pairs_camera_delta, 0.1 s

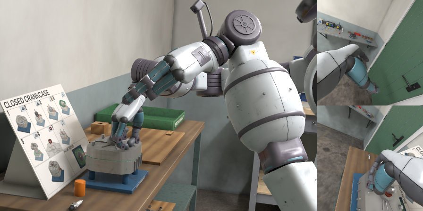R -97 129 1522, -5 98 17, -59 11 -80, 0, tips 24 45 132, 27 71 136, 9 54 91. L -43 -29 1007, -82 52 23, 14 -20 97, 68, tips 21 2 153, 21 -118 155, 9 -54 93. Base. Camera 1380, 7 -98 -17

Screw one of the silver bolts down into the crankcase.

R: position x=+1 y=+1 z=+2 rotation rx=-1.6 ry=+20.5 rz=+4.3 thumb thumb_x=+1 thumb_y=+2 thumb_z=-1 index index_x=+1 index_y=-5 index_z=-2 middle middle_x=+0 middle_y=+0 middle_z=-3 | L: position x=+0 y=+0 z=+0 rotation rx=+0.0 ry=+0.0 rz=+0.0 grip=-1 thumb thumb_x=+0 thumb_y=-1 thumb_z=+0 index index_x=+0 index_y=+0 index_z=+0 middle middle_x=+0 middle_y=+0 middle_z=+0 | base forward=+0 left=+0 turn_left=+0.0
